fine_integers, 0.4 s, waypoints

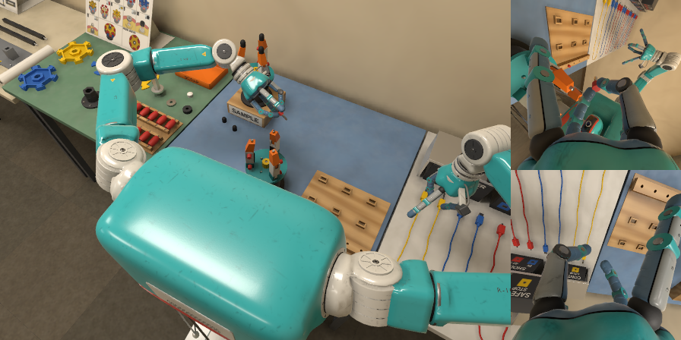R 375 -386 225, 0 1 -100, 56 83 1, 24, tips 0 -18 123, 96 0 108, 0 19 124, -96 0 108. L 431 76 273, -15 -85 -51, 81 -40 43, 8, tips 0 11 123, 81 0 120, 0 -10 123, -79 0 121. Base. Camera -176 -183 932, 50 28 -82, 46 -89 -2
37502,-38641,22489,-9207,-30034,-162,2397,0,-1835,12300,9642,0,10840,0,1902,12361,-9639,0,10830,43148,7621,27311,19834,9279,-7225,769,0,1099,12261,8090,0,11997,0,-1010,12289,-7890,0,12071,0,0,0

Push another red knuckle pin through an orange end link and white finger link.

37498,-38624,22493,-9209,-30038,-149,2446,0,-1876,12300,9641,0,10853,0,1912,12358,-9633,0,10838,42550,13381,20587,14986,8590,-9285,0,0,151,11758,8084,0,12002,0,275,11602,-7950,0,12047,-1,0,1
